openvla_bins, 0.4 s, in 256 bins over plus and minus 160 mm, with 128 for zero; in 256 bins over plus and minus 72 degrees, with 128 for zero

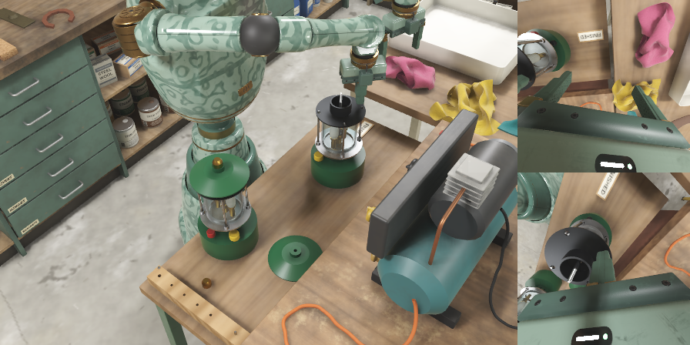R 271 -198 1488, 6 68 73, 99 -11 2, 0. L 391 -338 1545, 7 70 72, 86 -41 31, 110. Base. Camera 1209, -6 -69 -72

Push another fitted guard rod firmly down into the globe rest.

129 135 128 128 128 128 0 128 128 128 128 128 128 254 128 128 128
